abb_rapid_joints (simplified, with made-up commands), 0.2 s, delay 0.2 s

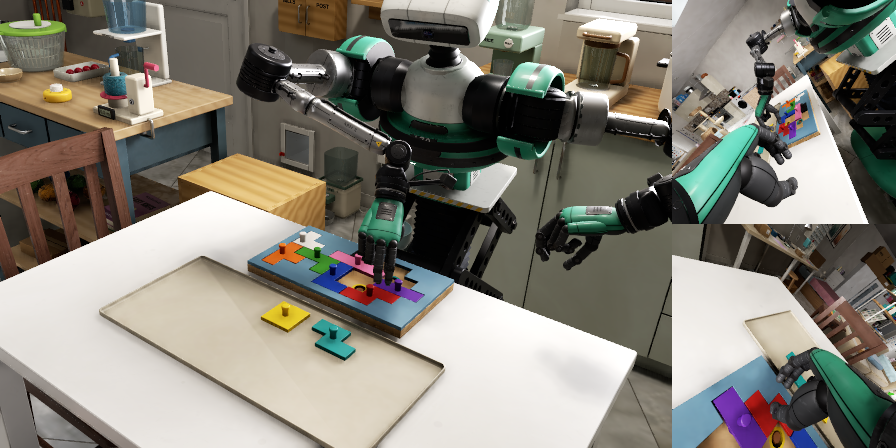R joints 116 15 -111 118 52 -69 96, 438 83 87, 5 -1 -100, 95 32 4, 27, tips 15 26 125, 24 67 125, 6 68 126, -10 40 66, -21 39 59. L joints 108 114 -96 116 141 -80 -83, 322 363 161, 4 -28 -96, -18 94 -29, 26, tips 15 -26 124, 24 -67 125, 6 -67 126, -9 -40 66, -21 -39 59. Torso joints 173. Base. Camera 1394 571 737, -75 -47 -46, -55 84 3
T_ROB_R: MoveAbsJ [116.4,15.0,-110.8,117.5,52.2,-69.1,95.8], v10, fine, tool0;
T_ROB_R: g_MoveTo 26.7;
T_ROB_R: Set_thumb [14.9,25.8,124.7];
T_ROB_R: Set_index [24.0,67.5,125.2];
T_ROB_R: Set_middle [6.0,67.6,125.7];
T_ROB_R: Set_ring [-9.8,40.2,65.7];
T_ROB_R: Set_little [-21.4,39.1,59.4];
T_ROB_L: MoveAbsJ [107.7,113.8,-96.5,115.6,140.5,-80.0,-82.5], v10, fine, tool0;
T_ROB_L: g_MoveTo 25.8;
T_ROB_L: Set_thumb [15.1,-26.4,124.4];
T_ROB_L: Set_index [23.5,-67.2,125.2];
T_ROB_L: Set_middle [6.4,-67.2,125.6];
T_ROB_L: Set_ring [-9.5,-40.4,65.6];
T_ROB_L: Set_little [-21.3,-38.7,59.3];
Set_torso [173.5];
Set_base [0.0,0.0,0.0];

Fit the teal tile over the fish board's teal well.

T_ROB_R: MoveAbsJ [114.4,16.2,-111.9,102.1,54.6,-61.1,87.5], v400, fine, tool0;
T_ROB_R: g_MoveTo 26.8;
T_ROB_R: Set_thumb [15.0,25.7,124.7];
T_ROB_R: Set_index [24.0,67.6,125.2];
T_ROB_R: Set_middle [6.0,67.7,125.7];
T_ROB_R: Set_ring [-9.9,40.2,65.6];
T_ROB_R: Set_little [-20.8,39.2,59.3];
T_ROB_L: MoveAbsJ [107.7,113.8,-96.5,115.5,140.5,-80.0,-82.5], v10, fine, tool0;
T_ROB_L: Set_thumb [15.2,-27.0,124.5];
T_ROB_L: Set_index [23.5,-67.3,125.2];
T_ROB_L: Set_ring [-9.5,-40.5,65.8];
T_ROB_L: Set_little [-21.1,-38.6,59.3];
Set_base [0.1,0.1,0.0];
